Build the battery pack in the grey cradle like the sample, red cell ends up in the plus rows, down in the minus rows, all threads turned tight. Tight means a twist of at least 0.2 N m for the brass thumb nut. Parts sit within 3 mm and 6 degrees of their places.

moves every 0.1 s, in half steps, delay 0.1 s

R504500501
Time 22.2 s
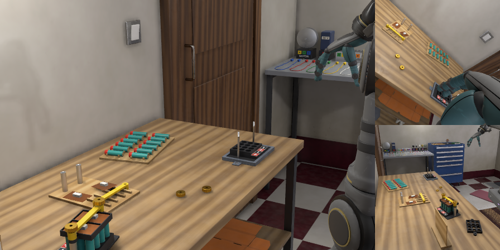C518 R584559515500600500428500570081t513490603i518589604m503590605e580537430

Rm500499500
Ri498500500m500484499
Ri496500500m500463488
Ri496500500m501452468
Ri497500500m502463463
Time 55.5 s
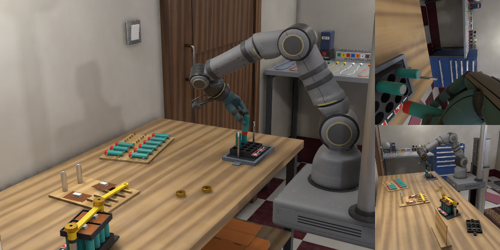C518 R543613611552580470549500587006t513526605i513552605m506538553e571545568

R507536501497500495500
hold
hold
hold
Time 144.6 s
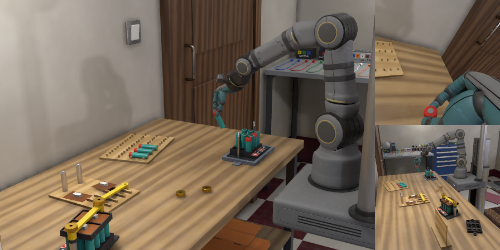C518 R523610633474596491465499594006t513525604i514551605m506537553e596537562

R559482466489440512500
R555486468482442524500
R549488474471448533500
R545490479466452536500
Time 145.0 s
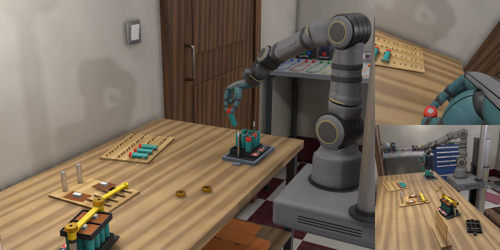C518 R533607626473593475435501576006t513525604i514551605m506537553e603537557

R540490482461458535500
R537490485460464534500
R528502490466472526500
R519518493476482519500
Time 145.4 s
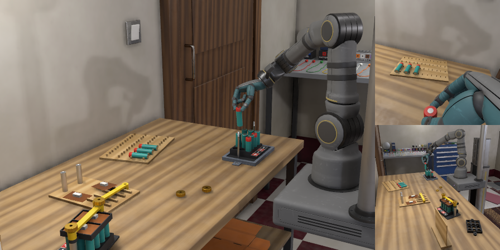C518 R540605622464578448418500558006t513525604i514551605m506537553e600537563

R508522497486490509500
hold
hold
hold
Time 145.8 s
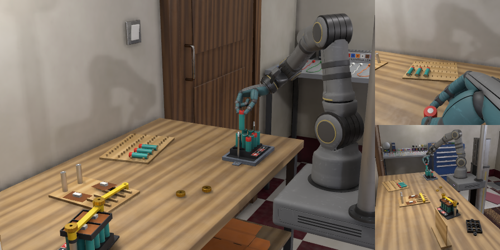C518 R542607621462571440415499553006t513525604i514551605m506537553e596538570

hold
Rt502510497m500501499
hold
R499502502
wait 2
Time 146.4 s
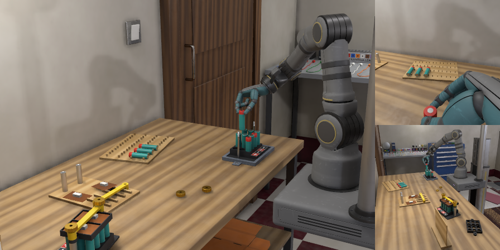C518 R542607621463571440415500553007t514525604i514551605m506538552e596538570

hold
R499502502503500500500
R499506502506500502500
R499520502
R500534500
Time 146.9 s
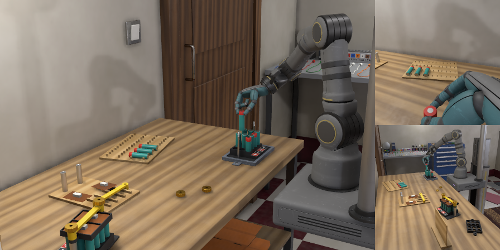C518 R542608621462571441415499553007t514525604i514551605m506538552e596538570

R500540500
R500538500
R499534502
R499532502
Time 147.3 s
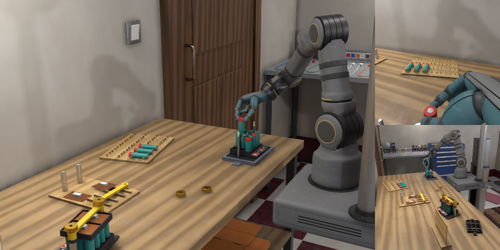C518 R542614621462572442415497553007t514525604i514551605m506538552e594539573

R500526503
R502522501
R499518502
R500518500
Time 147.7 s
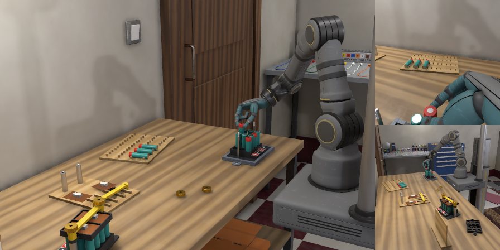C518 R542619621462572442415497553007t514525604i514551605m506538552e592540576

R500518500
R500516500
R499516502
R499514502
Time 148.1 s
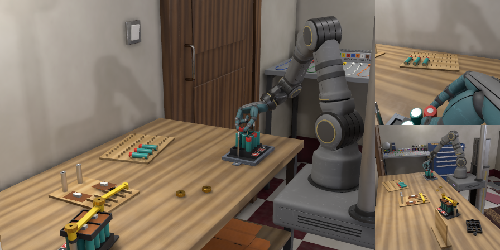C518 R542622621462572442415497553007t514525604i514551605m506538552e591541578

R500510500
R500504500
hold
hold
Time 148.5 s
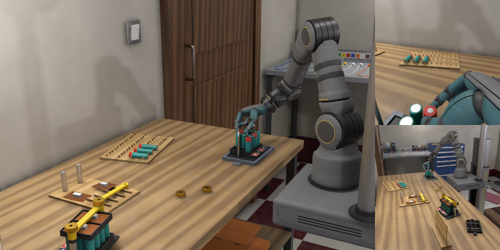C518 R542624621462572442415497553007t514525604i514551605m506538552e591541579

Rt501505499i500494499
Rt499500500i500499500
Rt500499500i500501500
R499498502t500498500i500501500
R498482506504502498500t500498500i500502500
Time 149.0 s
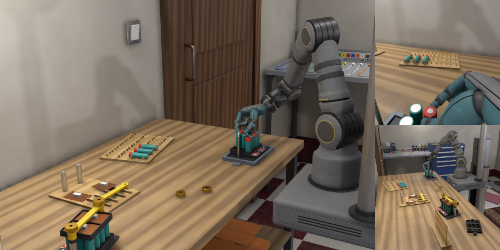C518 R542624621462572442415497553009t513524605i513553606m506538552e591541579

R492464509507506495500t500498500i500502500
R472450508518516486500
R446446504528528477500i500503500m500499504
R425446498535538469500m500499505
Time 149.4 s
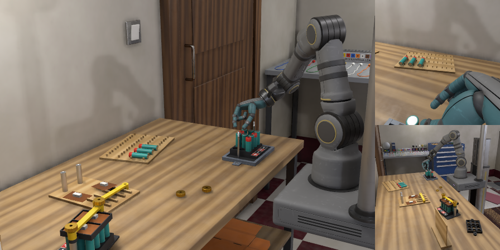C518 R539619623463577448418498557012t513522604i513555606m506538552e593540574

R415448497535542467500
R415456500530542468500m500500505
R418464503527540473500i499500499m500500505
R419474501523540477500m500500502
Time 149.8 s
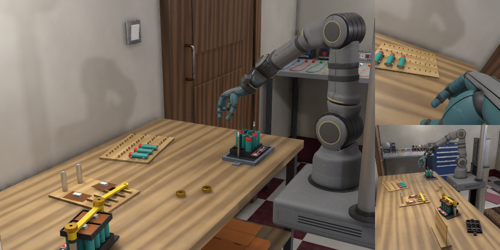C518 R525611623471592473434500575013t513522604i513557606m506537559e600537560

R416482501516540482500m500500502
R415490503512542484500
R411496504508546485500
R394498506505554488500m499500501
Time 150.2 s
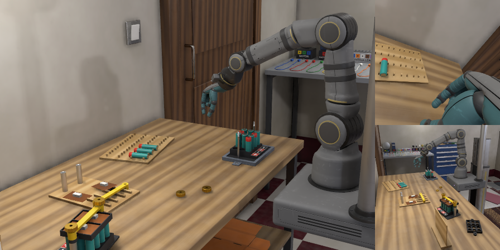C518 R513608623477596487450500587012t513522604i513557605m506537561e596537561

R379500508504562493500
R367510509503568500500
R367524509502568504500m500500501
R374548507501566508500
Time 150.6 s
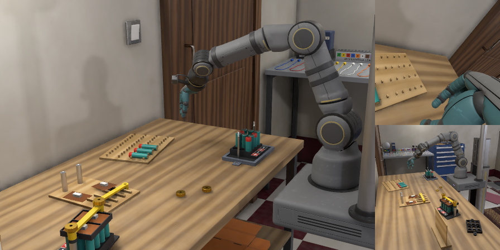C518 R490609624480598497487500599012t513522604i513557605m505537562e579542571

R386566506501560508500
R401578504502552507500
R419580504503540505500
R448572502502526504500
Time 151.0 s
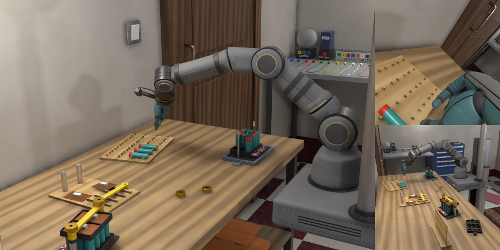C518 R472619625477597504519500598012t513522604i513557605m505537562e555559575

R470558503502514504500
R490532502500506503500
hold
hold
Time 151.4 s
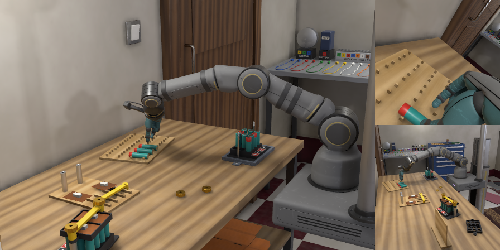C518 R465630625476597508531500595012t513522604i513557605m505537562e546573575

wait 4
R502498501
hold
hold
hold
R497510503
R496522505
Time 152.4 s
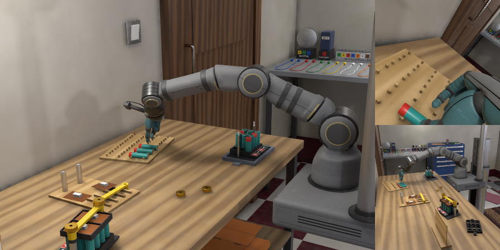C518 R465630625475597508531500595012t513522604i513557605m505537562e546572575

R493532505
R495532503
R495530503
R497524503
